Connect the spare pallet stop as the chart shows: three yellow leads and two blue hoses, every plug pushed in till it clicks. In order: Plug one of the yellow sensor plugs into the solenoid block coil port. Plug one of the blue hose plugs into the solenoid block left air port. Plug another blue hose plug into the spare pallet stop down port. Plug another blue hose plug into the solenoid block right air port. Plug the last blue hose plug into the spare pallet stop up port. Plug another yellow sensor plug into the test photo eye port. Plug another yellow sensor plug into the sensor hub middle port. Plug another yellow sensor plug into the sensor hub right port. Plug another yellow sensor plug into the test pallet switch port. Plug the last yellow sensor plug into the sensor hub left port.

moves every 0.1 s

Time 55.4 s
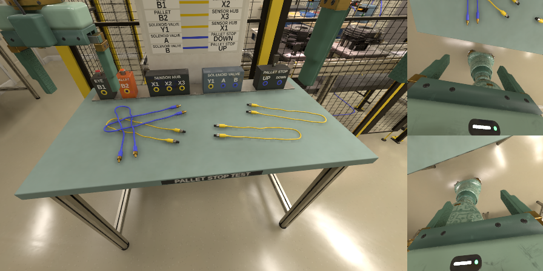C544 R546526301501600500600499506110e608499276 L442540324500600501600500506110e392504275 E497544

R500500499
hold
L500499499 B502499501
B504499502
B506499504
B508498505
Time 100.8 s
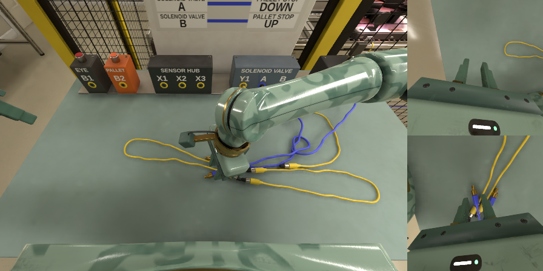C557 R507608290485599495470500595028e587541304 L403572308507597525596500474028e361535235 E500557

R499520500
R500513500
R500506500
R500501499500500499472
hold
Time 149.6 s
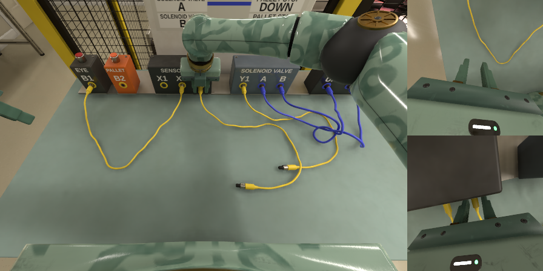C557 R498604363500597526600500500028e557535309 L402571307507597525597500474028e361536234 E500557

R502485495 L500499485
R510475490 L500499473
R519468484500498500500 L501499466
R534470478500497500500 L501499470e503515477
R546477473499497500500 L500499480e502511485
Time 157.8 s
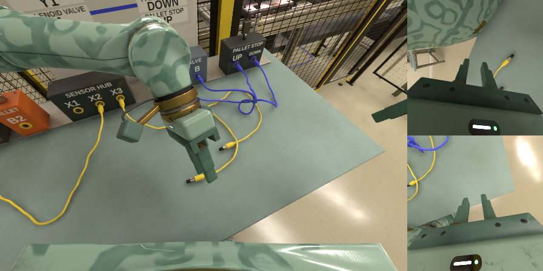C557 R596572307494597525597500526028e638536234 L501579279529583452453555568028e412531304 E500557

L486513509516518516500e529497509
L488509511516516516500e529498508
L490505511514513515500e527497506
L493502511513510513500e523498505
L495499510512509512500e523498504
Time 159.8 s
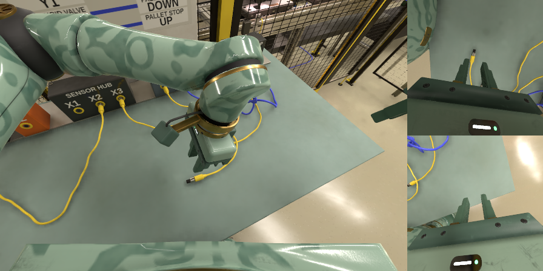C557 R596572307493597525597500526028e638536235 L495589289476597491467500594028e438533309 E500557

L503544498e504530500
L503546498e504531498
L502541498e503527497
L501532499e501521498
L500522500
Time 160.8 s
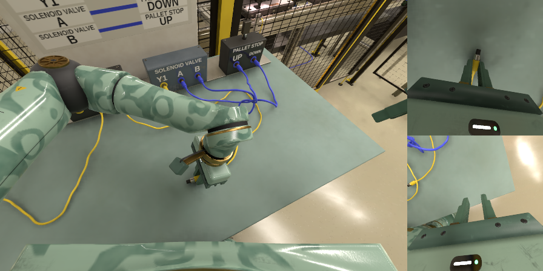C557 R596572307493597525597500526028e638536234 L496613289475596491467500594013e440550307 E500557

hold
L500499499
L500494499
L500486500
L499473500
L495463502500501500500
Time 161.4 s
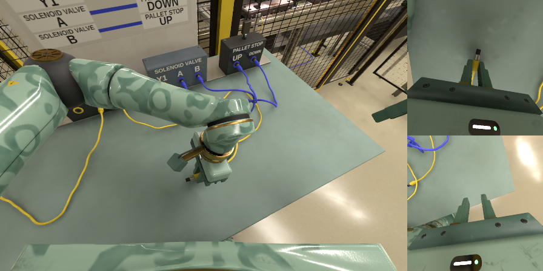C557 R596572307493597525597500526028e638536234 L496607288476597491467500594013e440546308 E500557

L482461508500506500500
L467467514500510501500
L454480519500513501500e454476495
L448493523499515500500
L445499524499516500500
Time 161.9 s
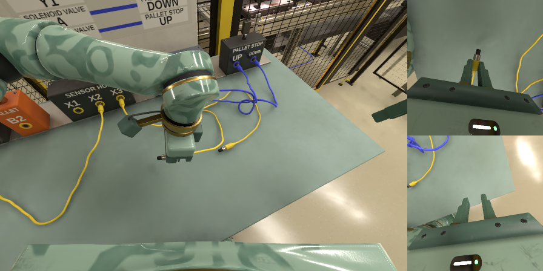C557 R596572307493597525597500526028e638536234 L478593297475597496486500599013e420532306 E500557

L445500523500517501500
L445500523500517501500
L446500522500517501500
L445500520500518500500
L443500518500519500500
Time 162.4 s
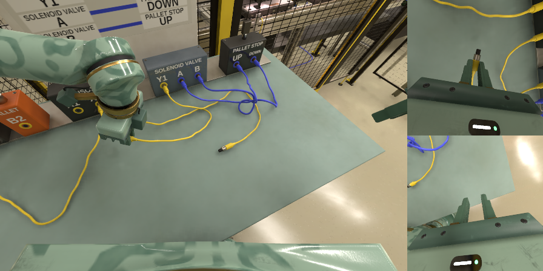C557 R596572307493597525597500526028e638536234 L448593309475597504518500598013e393525292 E500557

L442500514500520500500
L442500511500520501500
L442500506500521501500
L442501502500523500500
L442500495500524500500
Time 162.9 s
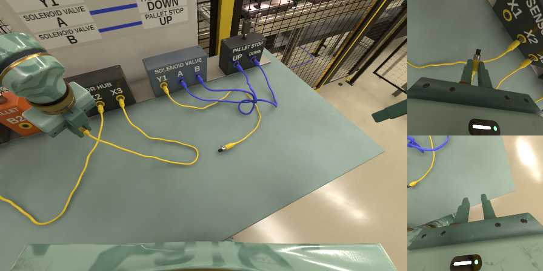C557 R596572307493597525597500526028e638536234 L417593314479597514554500584013e370525266 E500557

L443500489500524501500
L444500485501524501500
L445501484500524501500
L450505488500521501500
L457510495500517501500
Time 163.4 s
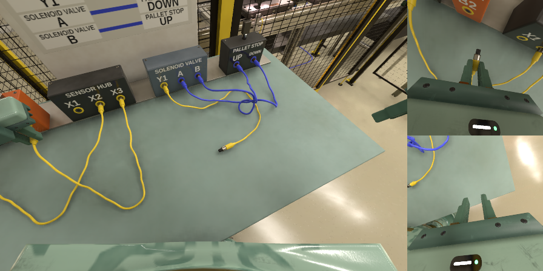C557 R596572307493597525597500526028e639536235 L388593308487597523585499553013e361540232 E500557

L468517504499511501500
L479521512499506501500
L488518513
L493512509
L497506504501500500500
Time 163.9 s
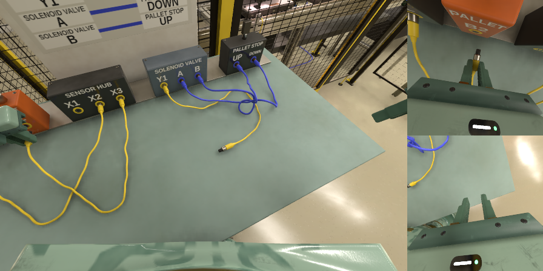C557 R596572307493597525597500526028e638536234 L377602312489597523590500543013e361541231 E500557

L499502501
hold
hold
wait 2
L497499501
L493498503
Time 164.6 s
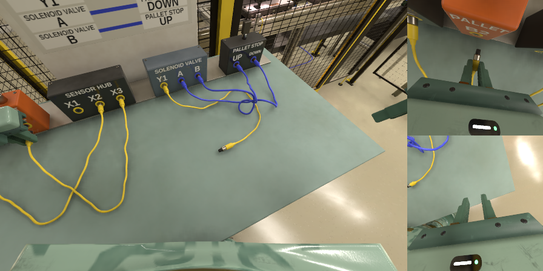C557 R596572307493597525597500526028e638536234 L376602313489597523590500543013e361541231 E500557

L491498504
L492498504
L493498505
L494499505
L495499505
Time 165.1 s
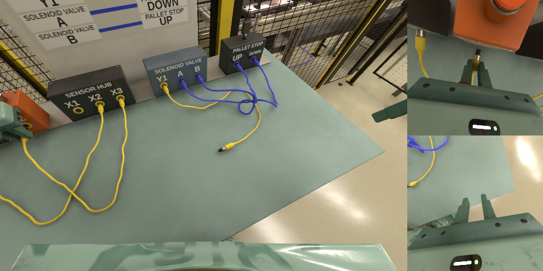C557 R596572307493597525597500526028e638536234 L372602315489597523590500543013e361540233 E500557

L496499506
L497499507
L497500507
L496500507
L496500508
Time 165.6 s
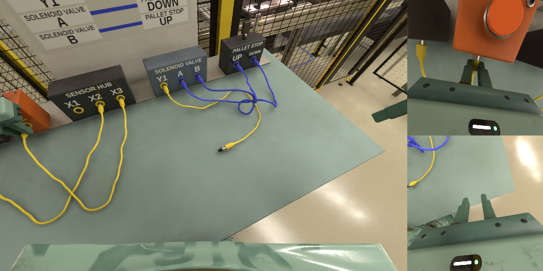C557 R596572307493597525597500526028e638536235 L370602319489597523590500543013e361538236 E500557

L496501508
L496501508
L496501507
hold
hold
L499500502
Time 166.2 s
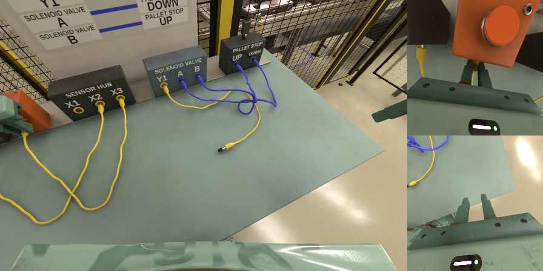C557 R596572307493597525597500526028e638536235 L370602320489597523590500543013e361538238 E500557

L500500499501500500515
hold
hold
L501500499
L501499499
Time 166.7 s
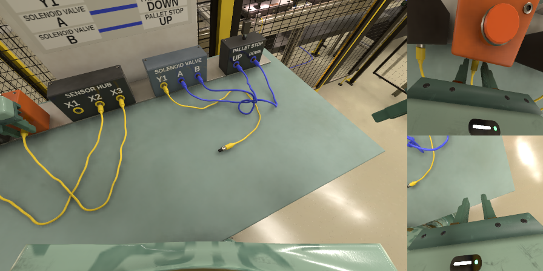C557 R596572307493597525597500526028e638536234 L370602319489597523590500543028e361538236 E500557

L501494498
L503487497
L514482495500496501500
L528480495500492501500
L543485497500487500500
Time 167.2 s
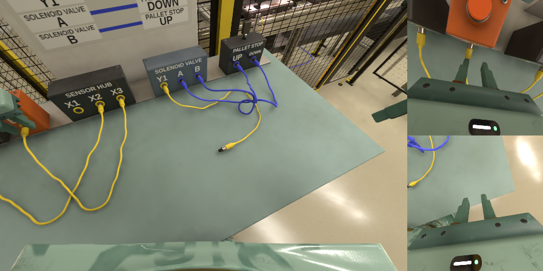C557 R596572307493597525597500526028e638536235 L379594317487596523586500551028e361538236 E500557

L553491498500483500500
L558495498499482500500
L559495498499482500500e511479546
L559495498500482500500e517478550
L559495498500482500500
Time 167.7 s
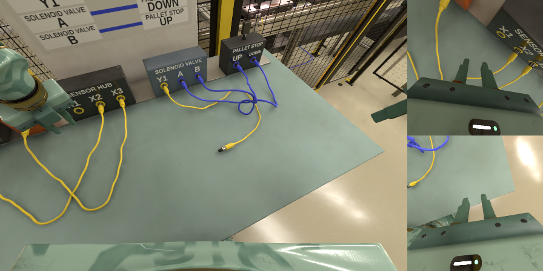C557 R596572307494597525597500526028e638536235 L410591317479596517564500576028e366529258 E500557

L560496498500481499500
L559497498500482499500
L560499498500482500500
L560500498500481500500
L560501498500482499500
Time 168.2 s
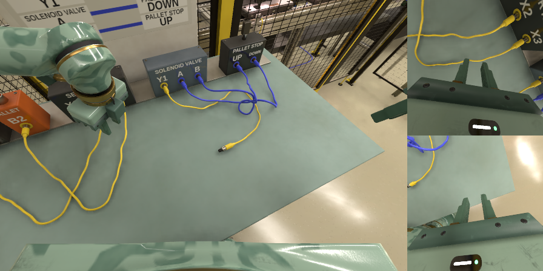C557 R596572307494597525597500526028e638536235 L442590316475596509534500594028e386524287 E500557

L560501498500482499500
L560502498500482499500
L560503498500482499500
L561504498500482499500
L561504498501482500500
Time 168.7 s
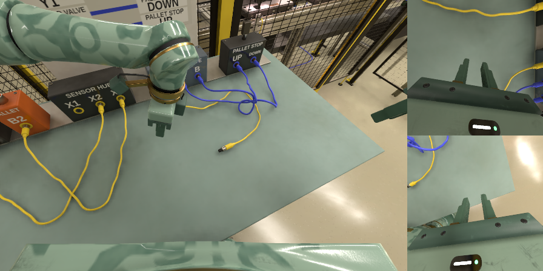C557 R596572307494597525597500526028e638536235 L475592315474596500501500600028e416528305 E500557

L561505498501482500500
L561505498500482499500
L561506498500481499500
L560506498501482499500
L555506498501484499500e551515495
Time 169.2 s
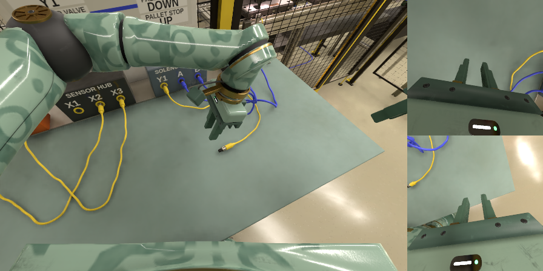C557 R596572307494597525597500526028e638536235 L507595314475596491467500595028e447534308 E500557

L547505499501486499500
L534504499501490499500
L520502500501494499500
L509501500
L503501500500499499500
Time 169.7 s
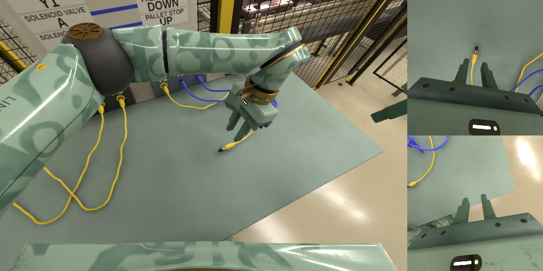C557 R596572307493597525597500526028e638536235 L520596314477597488455500589028e463537305 E500557

hold
hold
L499504499
L498510499
L496519499
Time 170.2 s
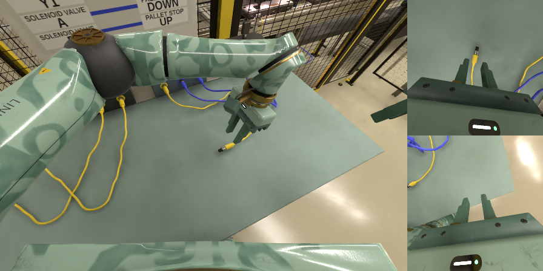C557 R596572307493597525597500526028e638536235 L520600314477597488455500589028e462539305 E500557

L495527498500499500500
L496528498
L498524499
L499518499
L500512499
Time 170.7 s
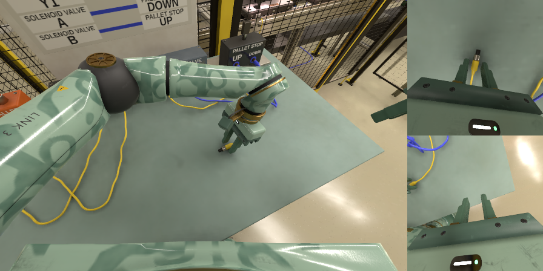C557 R596572307493597525597500526028e638536234 L518612313477597488454500589028e461547305 E500557

L500506499
L500502500501500500472
hold
L500501499
hold
L500500499
L500494499
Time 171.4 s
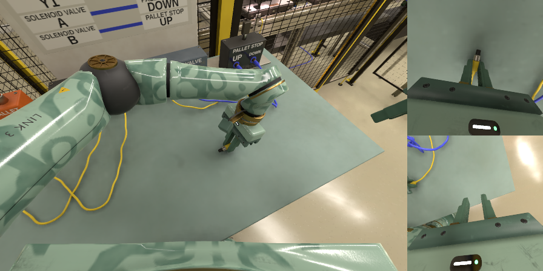C557 R596572307493597525597500526028e638536235 L518613313477597488454500589013e461548305 E500557

L500485499
L498470500500501500500e496484504
L493459501499503500500
L475461502499510500500
L456470503500518500500
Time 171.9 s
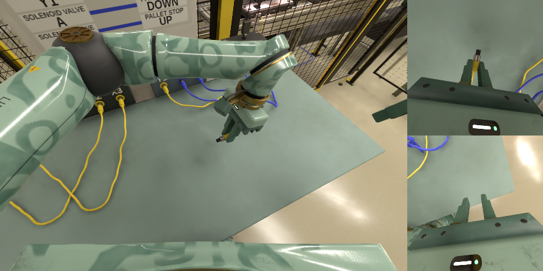C557 R596572307493597525597500526028e638536234 L514597313477597490460500592013e455538307 E500557

L442483503500524501500
L437494503499527501500
L436499504498527501500e441489497
L437500504499527501500e441491492
L436500504499528501500
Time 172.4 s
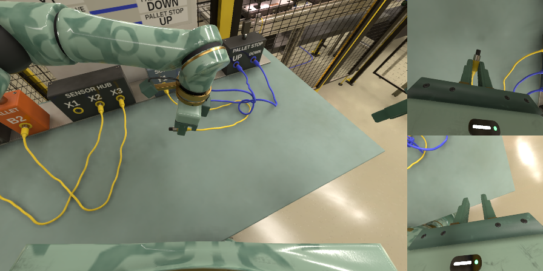C557 R596572307493597525597500526028e638536234 L481593316475597502507500600013e424529307 E500557

L436500504499528501500
L436500504499527500500
L437500504499527500500
L438499503500527500500
L439499503500527501500
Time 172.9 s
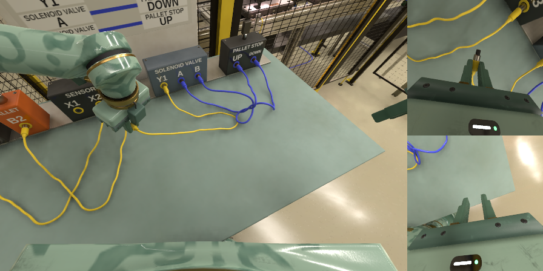C557 R596572307493597525597500526028e638536234 L448593318479597515556499583013e392523291 E500557

L438500503500527501500
L440501504500526500500
L445503506500524500500
L451506509500521501500
L465513514500513501500
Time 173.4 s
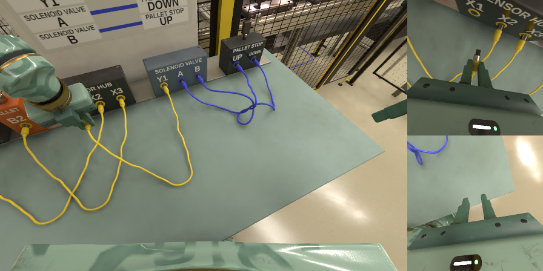C557 R596572307493597525597500526028e639536235 L417595321488597523588499548013e369527264 E500557

L477519517500507500500
L486518516
L493513512
L498507506
hold
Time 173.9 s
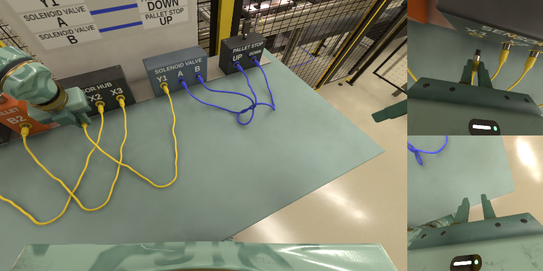C557 R596572307493597525597500526028e638536234 L409602328489597523590500543013e369530264 E500557

hold
L497499501
L493498503
L492498504
L492499504
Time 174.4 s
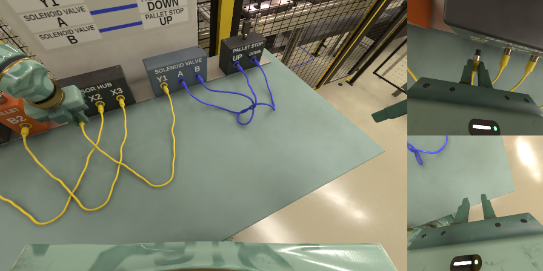C557 R596572307493597525597500526028e638536234 L407602330489597524590500543013e368530263 E500557

L493499504
L494499504
L496499505
L497499505
L497500506
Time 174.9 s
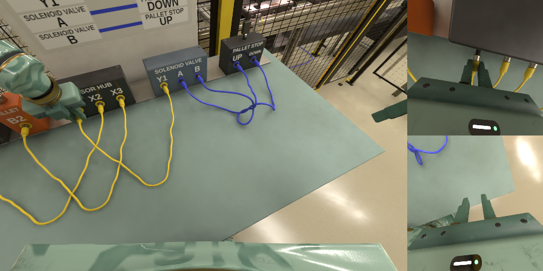C557 R596572307493597525597500526028e638536234 L404602332489597524590500543013e368530263 E500557

L497500507
L496500507
L496500508
L496500508
L495500509501500501500
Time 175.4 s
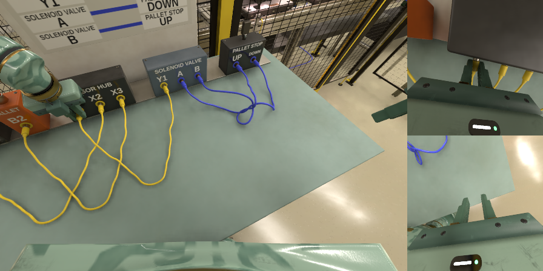C557 R596572307493597525597500526028e638536235 L403602335490597522590500543013e369530265 E500557

hold
hold
hold
L499500502
L500500500501500500515
L500500499501500500500
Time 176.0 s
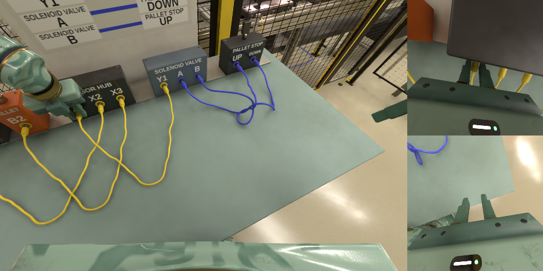C557 R596572307493597525597500526028e638536234 L403602335489597523590500543028e369530265 E500557

hold
hold
hold
L501494498
L502486496500500500532
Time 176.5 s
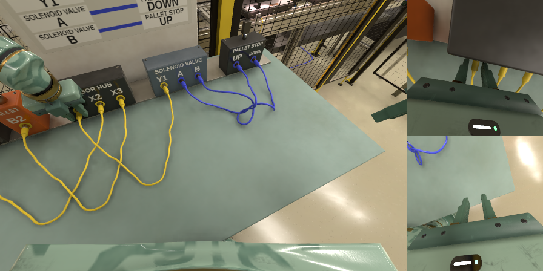C557 R596572307493597525597500526028e638536234 L403601334489597523590500543028e369530264 E500557

L502474489
L502464481
L501457473
L500454466
L499453464
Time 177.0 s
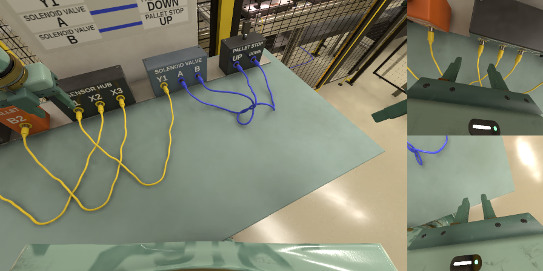C557 R596572307493597525597500526028e638536234 L404581323489596524590499543060e365527253 E500557

L499453464
L500457467499500501500
L500465472
L500475480
L500484487
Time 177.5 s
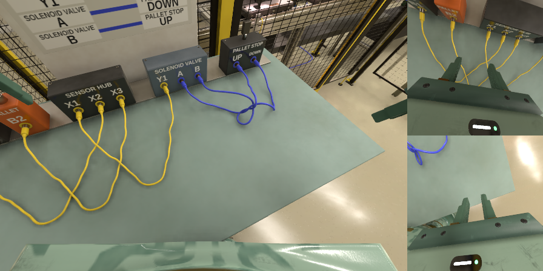C557 R596572307493597525597500526028e638536235 L404561307489596524591500542060e362528243 E500557

L500492494
L500498498
hold
hold
hold
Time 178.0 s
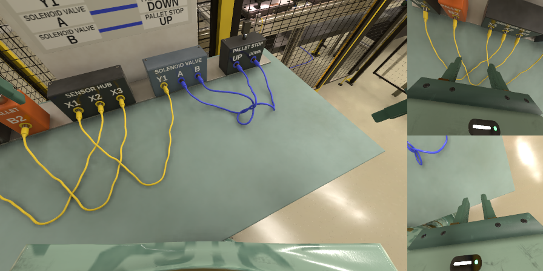C557 R596572307493597525597500526028e638536234 L404559305489597524590500543060e362528243 E500557

hold
hold
hold
hold
hold
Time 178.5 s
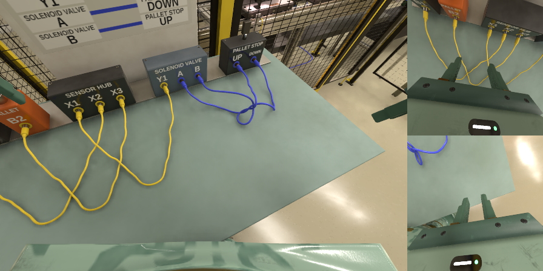C557 R596572307493597525597500526028e638536234 L404559305489597523590500543060e362528243 E500557

done
